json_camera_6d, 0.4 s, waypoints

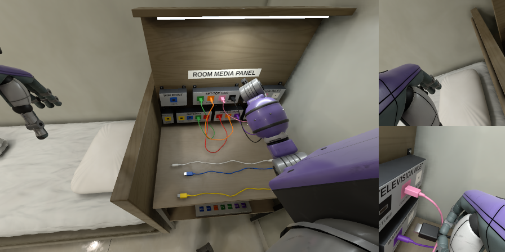R 356 -70 639, 12 42 90, 99 -9 -9, 0, tips 17 37 106, 19 52 108, 6 44 63, -10 43 56. L -320 -23 286, 0 70 72, 45 64 -62, 96, tips 15 12 123, 21 -106 124, 4 -106 125, -13 -107 122. Base. Head -27 46. Camera 1375, 0 -70 -72
{"right": {"position": [0.356, -0.070, 0.639], "rotation": [-0.047, -0.903, 0.427, 0.992, -0.092, -0.086], "gripper": 0.000, "thumb": [0.017, 0.037, 0.106], "index": [0.019, 0.052, 0.108], "middle": [0.006, 0.044, 0.063], "ring": [-0.010, 0.043, 0.056]}, "left": {"position": [-0.320, -0.023, 0.286], "rotation": [0.893, -0.324, 0.313, 0.450, 0.640, -0.622], "gripper": 0.096, "thumb": [0.015, 0.012, 0.123], "index": [0.021, -0.106, 0.124], "middle": [0.004, -0.106, 0.125], "ring": [-0.013, -0.107, 0.122]}, "base": [0.000, 0.000, 0.000], "head": [-0.467, 0.799]}

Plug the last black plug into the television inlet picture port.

{"right": {"position": [0.344, -0.113, 0.647], "rotation": [0.008, -0.876, 0.482, 0.993, -0.049, -0.106], "gripper": 0.000, "thumb": [0.019, 0.048, 0.100], "index": [0.021, 0.043, 0.102], "middle": [0.006, 0.044, 0.063], "ring": [-0.010, 0.042, 0.056]}, "left": {"position": [-0.321, -0.025, 0.285], "rotation": [0.893, -0.324, 0.314, 0.451, 0.639, -0.623], "gripper": 0.096, "thumb": [0.015, 0.012, 0.123], "index": [0.021, -0.106, 0.124], "middle": [0.004, -0.106, 0.125], "ring": [-0.013, -0.107, 0.122]}, "base": [0.000, 0.000, 0.001], "head": [-0.467, 0.799]}
